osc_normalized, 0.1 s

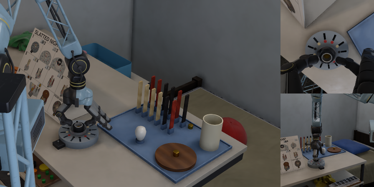R 616 -127 62, -1 0 -100, 10 -100 0, 48, tips 0 -37 158, 30 116 165, 0 35 160, -30 121 160. Base. Camera -799 -397 1053, 86 2 -51, 5 -100 5

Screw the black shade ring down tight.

[0.006, 0.002, -0.004, 0.004, 0.000, 0.311, 0.37, 0.000, 0.000, 0.000, 0.000, 0.000, 0.000, 0.000, 0.000, 0.000, 0.000, 0.000, 0.000, 0.000, 0.000, 0.000]
